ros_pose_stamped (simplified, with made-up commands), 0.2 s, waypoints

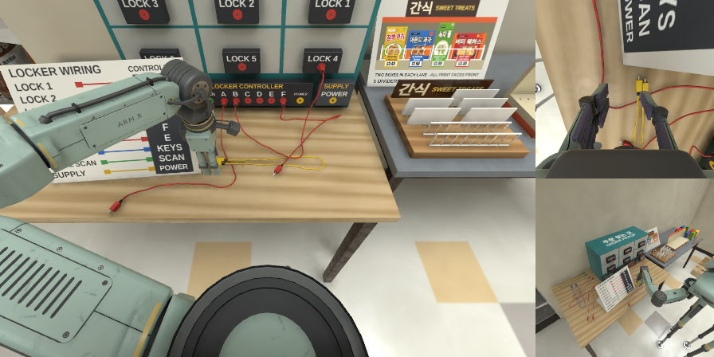R 666 146 64, 11 0 -99, 99 0 11, 52. Base. Head 0 53. Camera 230 0 566, 60 0 -80, 0 -100 0
pose: {position: {x: 0.6661, y: 0.1461, z: 0.0643}, orientation: {x: 0.705, y: 0.707, z: 0.040, w: 0.042}}
gripper: {position: 0.0520}
base: {forward: 0.0000, left: 0.0000, turn_left: 0.000}
head: {pan: -0.001, tilt: 0.929}

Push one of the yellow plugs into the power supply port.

pose: {position: {x: 0.6713, y: 0.1491, z: 0.0369}, orientation: {x: 0.705, y: 0.707, z: 0.040, w: 0.041}}
base: {forward: 0.0000, left: -0.0002, turn_left: 0.000}
